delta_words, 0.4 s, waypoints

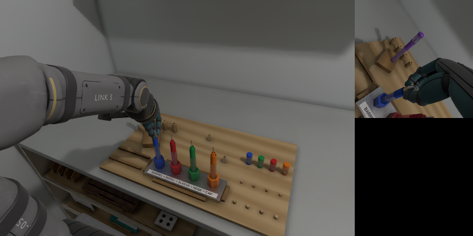R -99 395 475, 0 100 -1, 22 1 98, 5, tips 12 31 105, 21 49 105, 5 48 105. Base. Camera 1354, -5 59 81, 100 9 0

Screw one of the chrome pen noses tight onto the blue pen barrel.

R left 2 away 1 cw 45 close 5t502512496i499494498m500495498 B500500500
